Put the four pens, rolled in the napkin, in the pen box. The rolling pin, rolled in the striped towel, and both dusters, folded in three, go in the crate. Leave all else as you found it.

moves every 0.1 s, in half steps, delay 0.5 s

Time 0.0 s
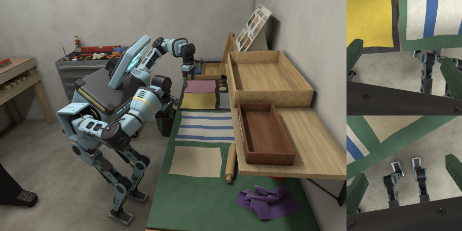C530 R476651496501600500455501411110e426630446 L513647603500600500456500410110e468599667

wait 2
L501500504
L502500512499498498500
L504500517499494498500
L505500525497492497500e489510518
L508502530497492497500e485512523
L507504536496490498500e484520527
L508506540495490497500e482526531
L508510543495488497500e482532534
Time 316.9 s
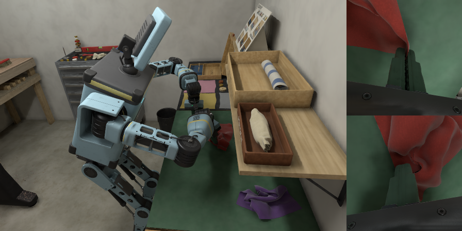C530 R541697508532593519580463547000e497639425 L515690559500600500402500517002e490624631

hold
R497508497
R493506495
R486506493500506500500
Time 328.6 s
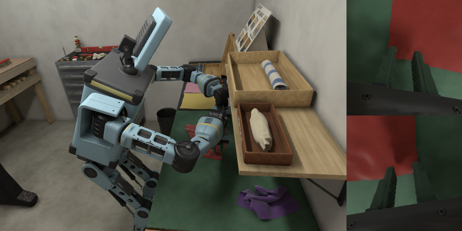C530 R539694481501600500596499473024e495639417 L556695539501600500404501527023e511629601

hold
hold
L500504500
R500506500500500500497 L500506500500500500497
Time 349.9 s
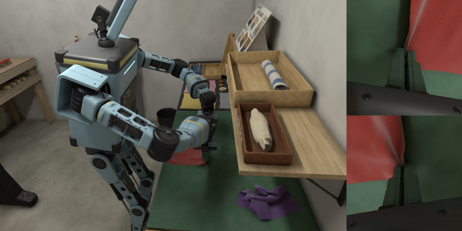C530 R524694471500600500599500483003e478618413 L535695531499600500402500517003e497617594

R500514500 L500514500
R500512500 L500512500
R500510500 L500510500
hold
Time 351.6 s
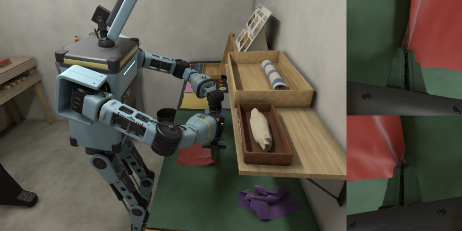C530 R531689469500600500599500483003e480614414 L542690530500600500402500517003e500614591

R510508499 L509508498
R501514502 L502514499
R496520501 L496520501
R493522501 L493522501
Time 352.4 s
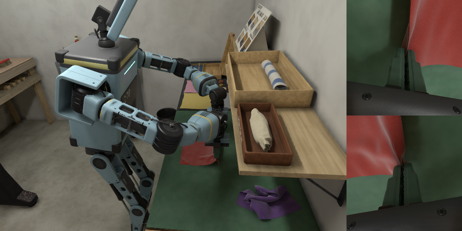C530 R534689469500600500599500483003e481615416 L545690529500600500402500517003e500614588

R479518503 L480518504
R480516504 L480514504
R483512504 L484512503
R488508502 L488508502
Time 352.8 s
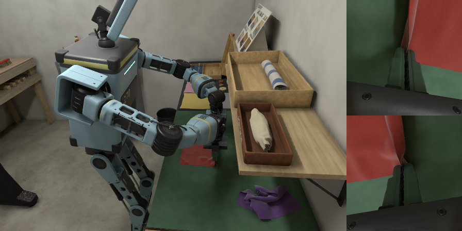C530 R532693469500600500599500483003e480617416 L543694530500600500402500517003e499617589

R493504501 L494506502
hold
L500500500
hold
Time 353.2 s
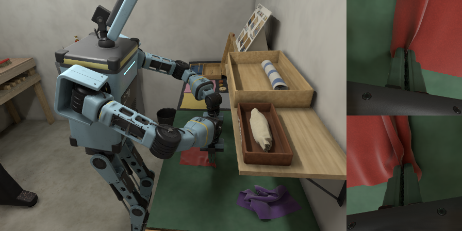C530 R528696470500600500599500483003e478619415 L539698530500600500402500517003e498618591

hold
R504496499 L504494499
R509492498 L509490498
R512490498 L512488498
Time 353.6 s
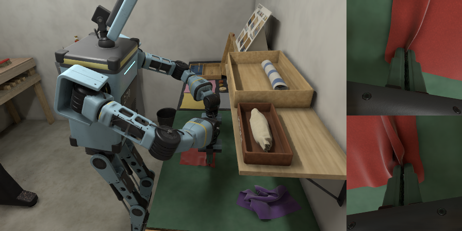C530 R527697470500600500599500483003e478619415 L537699531500600500402500517003e498619591

R514492498 L513492497
R517494499 L516496497
R519498497e508490509 L519500497
R517502496 L519502497
R515504495 L516504497
R507508499501500502500 L507508499500500503500
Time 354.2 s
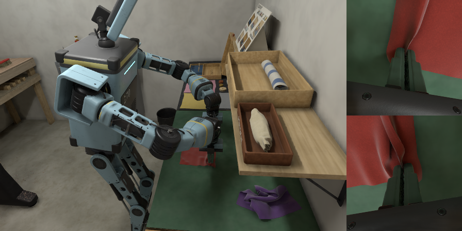C530 R529696470500600500599500483003e479618415 L539697530500600500402500517003e498618590

R503510500501500504500 L502510499501500504500
R501510502501500507500 L500510500502500506500
R500510500 L500510500501500507500
R499510498501502504500 L500508500
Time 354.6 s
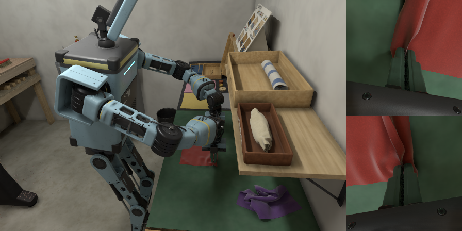C530 R532695469500600500599500483003e480617417 L543697530500600500402500517003e499618588

hold
R500500500500500500500
R500498500
hold
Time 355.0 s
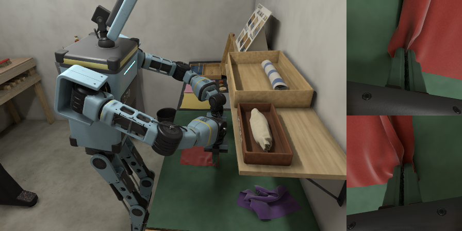C530 R533697469496600501599504483003e480618420 L544698530496600500402496517003e499618585

R502500499500500500514 L500500500500500500514
R503500500500500503510 L503500500501500502510
R504500499501500504514 L504500499501500504511
R506498500501500504500 L506498498501500504500
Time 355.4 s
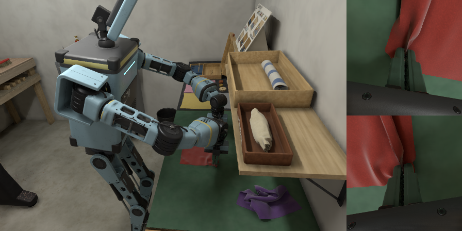C530 R533698469495600501598505483003e480618420 L544699530495600500402495517003e499619584

R507498499501500504517 L507498499501500504517
R510498499501500504500 L509498498501500504500
R512500498501500504505 L510500497501500504505
R513500497 L513500497
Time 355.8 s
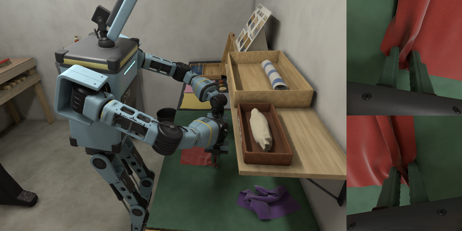C530 R533698469494600501598506483013e481618421 L544699530494600501402494517012e500619583

R515500495500500500505 L516500497500500500506
R517500496 L519500497500500500500
R519500497500500500506 L519500497500500500505
R516500497 L515500495
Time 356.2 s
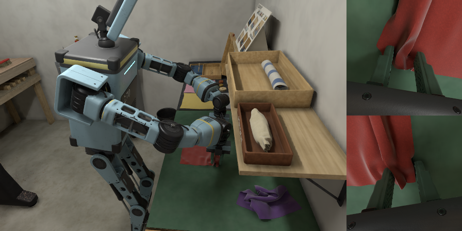C530 R535697469491600502598510483035e482618424 L545699529491600501402490517035e500618580

R512500498 L512498498
R506494500497500497500 L506494498500500497500
R501488502498500494500 L502488499498500494500
R500482500499500493500 L500482500499500493500e504486526
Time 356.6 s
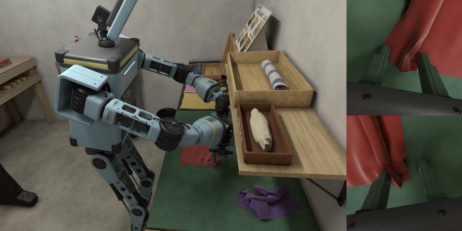C530 R538697468490599502598510483046e483618427 L549699529490599501402490517046e501618576

R499480498499500493500 L498478504499500493500e504484526
R490478501 L487478503499500496500e500488531
R475478505499500496500 L475480505499500496500
R454482508 L455484509
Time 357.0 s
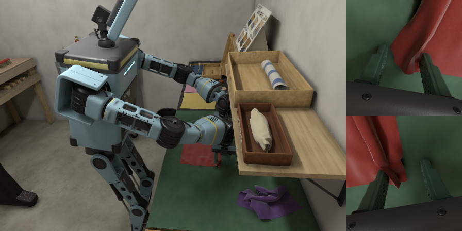C530 R540697468491600501598509483046e483617427 L551698528491600501402491517046e501618576

R438480511500500497500 L441480514500500497500
R427480513500500497500e484492450 L428480514500500497500
R421482515e484492456 L421484515499500498500
R424482515499500498500e484496463 L422486516499500498500
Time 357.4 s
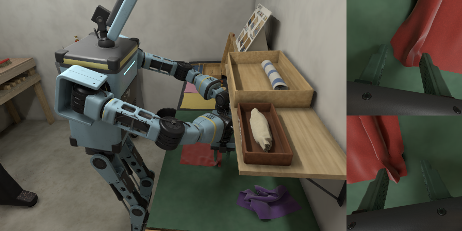C530 R539692468496600501598504483046e482615421 L549693528496600500402496517046e501615583

R425486514e484500469 L426486515
R437490512500500500500e486502478 L437490512500500500500
R452492509502500499500e490500485 L454492508499500498500
R475498505 L474496504
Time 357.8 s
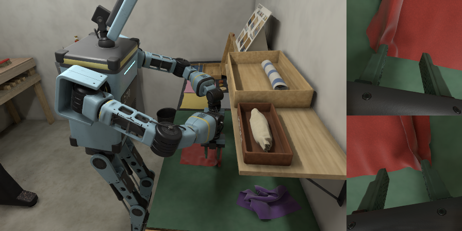C530 R525688470499600500598501483046e479614411 L536689531499600500402499518046e498614596

R491500502
R500500500
hold
L500500500
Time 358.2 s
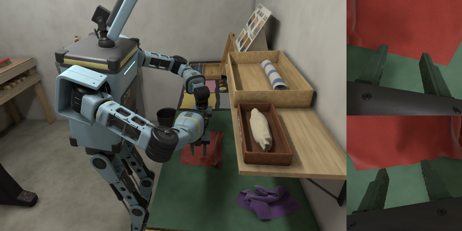C530 R511685473500600500598500483046e476614405 L521686534500600500402500517046e495613604

hold
R510500499499500498493 L510502499500500497494
R528502499498500494500 L527502495499500493500
R547504497498500488494 L548504491498500488487
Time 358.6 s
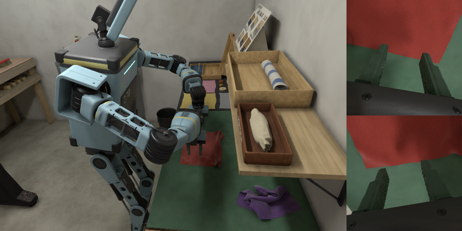C530 R509685473500600500598500483046e475614405 L519686534500600499402500517046e494613605

R563506494498500486500 L563504488497500487500
R573506493498500486494 L572504486498500486494
R579506493497500484500 L576504485498500486500e515496471
R579506493497498484493 L576506488497500484493e514496473
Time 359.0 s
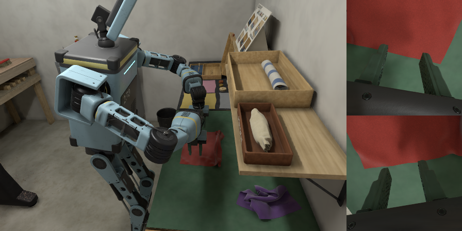C530 R511685473502600500598498483039e476614406 L522686534503600499402503517040e495614604

R573506493497498487500 L572506489495500485500
R563502494497500487494 L560504491497500487494
R547502497498500486500 L546502492498500488500
R530502498498500488500 L529500494499500490500
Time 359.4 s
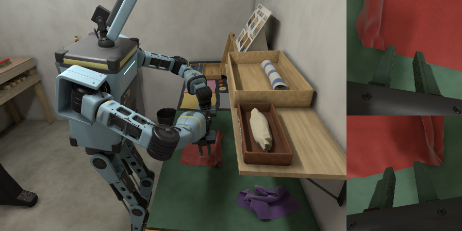C530 R526686472513599498598487483027e478614410 L537687531512599498402513517027e497613599

R513502500 L513500497
hold
hold
hold
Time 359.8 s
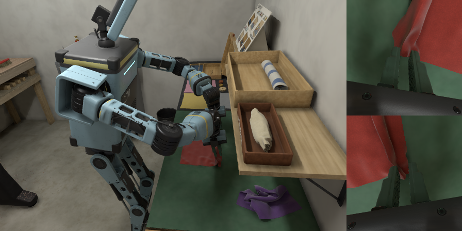C530 R540687471522597496596478484014e480614415 L550689529522598496404522517014e499614594

R494504508502500509503 L493504495501500507506
R486508517503500516506 L485508489502500514513
R483510523503500519500 L483512483503500519500
R483514523503500519503 L481514484504500520506
R484516519503500519500 L486516486504500520500
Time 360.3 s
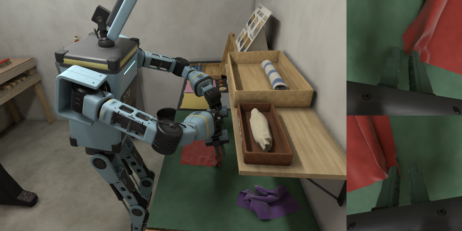C530 R541687471524597496596475484014e481614415 L552689529524597496404524517014e499614593

R488518513504500517500 L489518491504500517500
R494520505503500510500 L493520495502500512500
R498524501501500504500 L497524497
R500526500500500503500 L500526500500500503500
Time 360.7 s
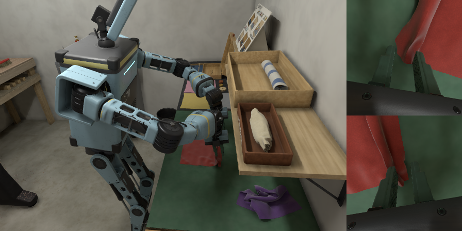C530 R539689475514599498598486483024e482615420 L549690526514599497402514517032e500615588

R500526503500500503500e502506514 L500528500
R501524502e500504513 L500524500501500502500
R502518499 L501520502
R499510498501500502500
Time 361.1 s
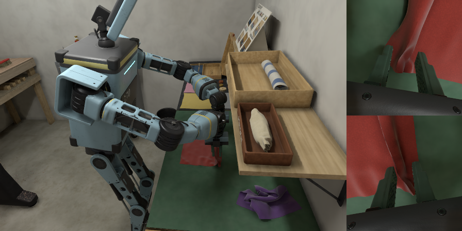C530 R536693477503600500599497483023e482618424 L547695524503600499402503517033e500617583

hold
hold
L500502500
R500502500
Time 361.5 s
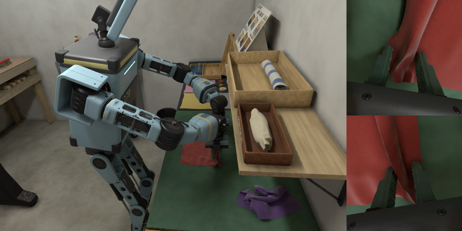C530 R537698477502600500599498483023e482619427 L547700525501600499402501517033e500619580

R500504500 L500504500
R500506500500500500507 L500506500500500500507
hold
R503506500500500500508 L502508499500500500507
R507506499 L504508499
R509506498500500500508 L507506499500500500506
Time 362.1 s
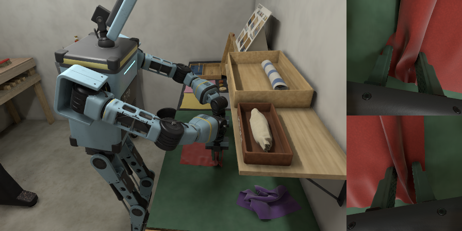C530 R536699477501600500599499483023e482619427 L547701525501600500402501517033e500619580

R512506498 L509506498
R513506497500500500507 L512506498500500500507
R515506495 L514506498
R515506495499502498508 L514506498499500498506
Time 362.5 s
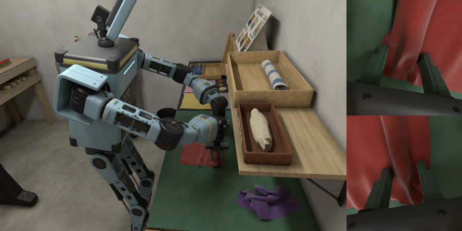C530 R537699477501600500599499483038e482619428 L547701524501600500402501518046e500619579

R515506495 L513506500
R513506497500500500507 L512506498499500498506
R513506497 L512506498
R510506497
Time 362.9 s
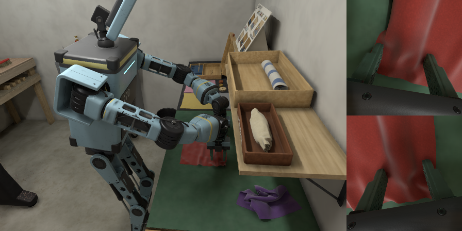C530 R539699477501600501599500483052e482619430 L549701524500600500402500518059e500619577

R507506496499500498500 L506506500
L506506500
hold
hold
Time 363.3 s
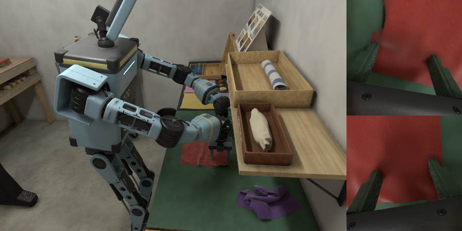C530 R541699476501600500599500483068e483619432 L551701524500600499402500518072e500619575

R503494497 L503496500
R500484497 L501484502502500499500
R499472498 L498472501
R493468501500500500496 L493466501500500500495e507478520
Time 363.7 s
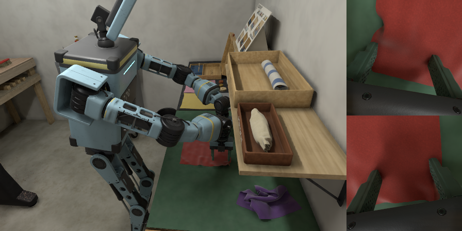C530 R542699476501600500599499483068e483619432 L551701524500600499402500518072e500619575

R481470503 L484470506e503480529
R472474501500500500495 L474474512500500500495
R459474498 L459474519
R443476498500500500496 L447474524500500500494
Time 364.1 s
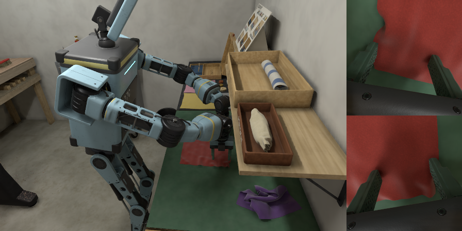C530 R542696476501600500598499483068e483618430 L551698524501600500402501518072e501618577

R433476499e488488449 L438476529
R431476499500500503496 L434476533501500502495
R432478497 L434480533
R435482498501500502495 L438484529498500501495
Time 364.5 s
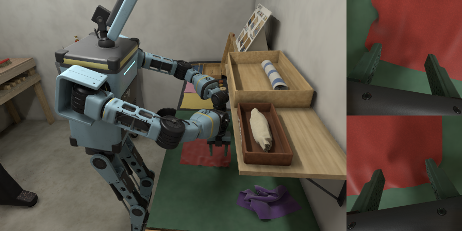C530 R536690476502600500599498483059e482615422 L546691526501600500402501518062e501615585

R446486499 L449488523
R459490498 L463490518
R477496498 L479496510501500502500
hold
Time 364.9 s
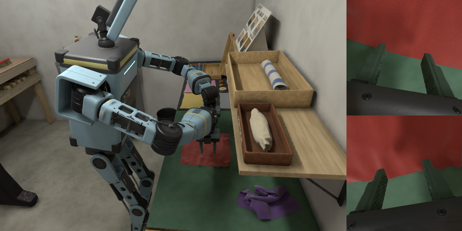C530 R522684475502600500598498483051e480613412 L532685532502600500402502518051e498613599

hold
hold
R497512500 L495514504
R490526498 L490528506e497506503
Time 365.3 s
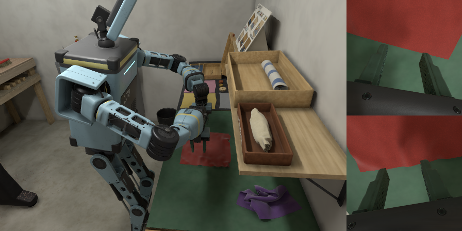C530 R513682475502600500598498483046e477613407 L524683536502600499402502518046e494612606

R486538496 L487540506
R486542496 L490540506
R489542496 L491542505
R492540499 L493540504
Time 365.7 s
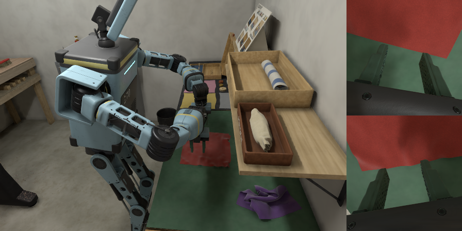C530 R513683475501600500598499483046e477614407 L523684536501600499402501518046e494612606

R496538501 L496538501
R497534500 L497534500
R499528498 L499528498
R500520500 L500522500
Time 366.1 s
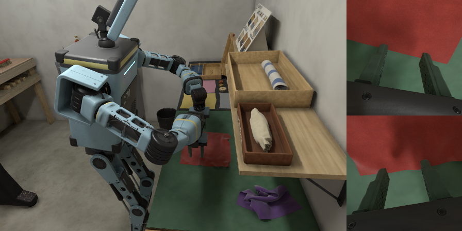C530 R510691474501600500598499483046e475618407 L521693537501600500402501518046e493616606

R500512500
L498510501
hold
hold
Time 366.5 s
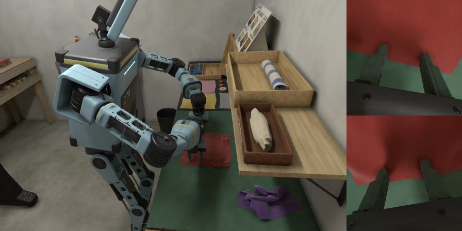C530 R509698474501600500598499483046e474621408 L520700537501600499402501518046e492619604

R500504500500500500497 L500508500500498500496
hold
R500504500499500498497 L501508502499500498500
hold
R502504499500500500497 L501508502499500498496
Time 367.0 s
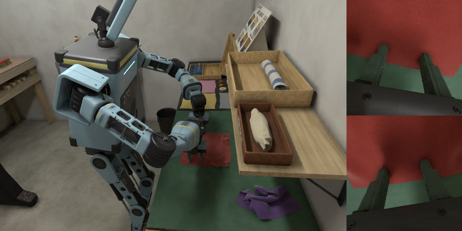C530 R509699474501600500599499483046e474622409 L520700537501600500402501518046e492619604

hold
L501508502499500498497
hold
R502504499500500500497 L501508502502500499497
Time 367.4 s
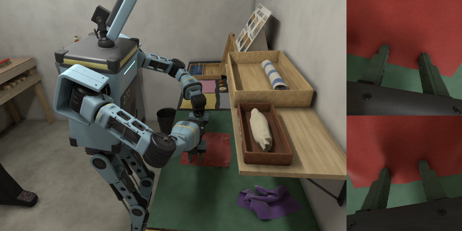C530 R509699474501600500599499483040e474622409 L520700537500600500402500518042e492619604

R502504499500500500497
R502504499499500498497
hold
R502504499500500500497 L501508502499500498496
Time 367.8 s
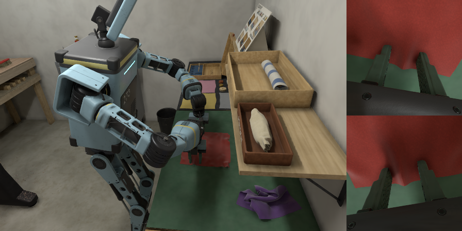C530 R509699474501600500599499483038e474622409 L520700537500600499402501518037e492619604

Re503494500
L501508502499500498497
hold
hold
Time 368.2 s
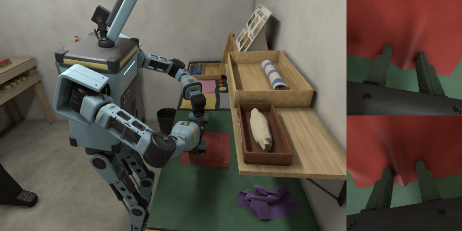C530 R509699474501600500599499483032e474622409 L520700537500600500402500518035e492619604

R500504500500500500497 L501508502500498500497
hold
R500504500500502500497
hold
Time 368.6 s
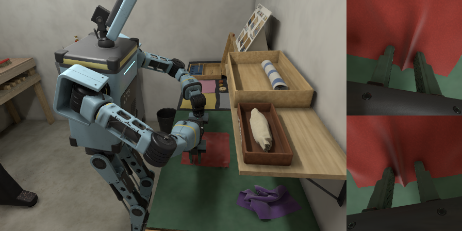C530 R509699474501600500599499483030e474621409 L520700537501600499402501518029e492619604

R502504499500500500497 L501508502500500497496
hold
L500508503500500500500
L500508503500500500497
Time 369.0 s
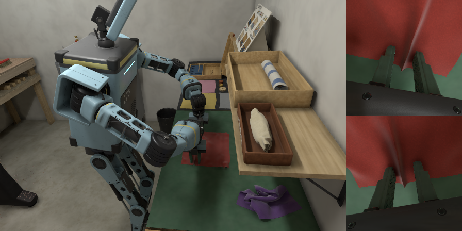C530 R509699474501600500599499483024e474621409 L520700537500600499401500517026e492619604

hold
hold
R500504500500500500497 L501506502500500500497
hold
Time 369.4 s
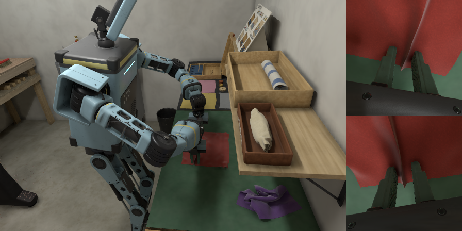C530 R509699474501600500599499483022e474621409 L520700537501600500401501517023e492619604

hold
R502504499500500500497
hold
hold
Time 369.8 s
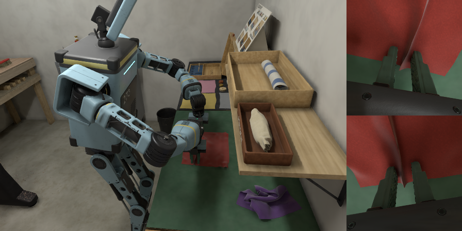C530 R509699474501600500599499483022e474621409 L520700537501600500401501517018e492619604

R502504499500502500497 L501506502500500500496
hold
R499504498
hold
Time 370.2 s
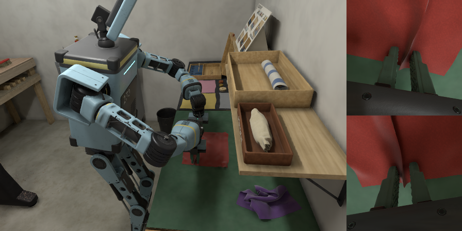C530 R509699474501600500599499483017e474621409 L520700537501600500401501517018e492619604

hold
R500504500500500500493 L500506503499500498493
R500504500500500500493 L500506503499500498493
hold
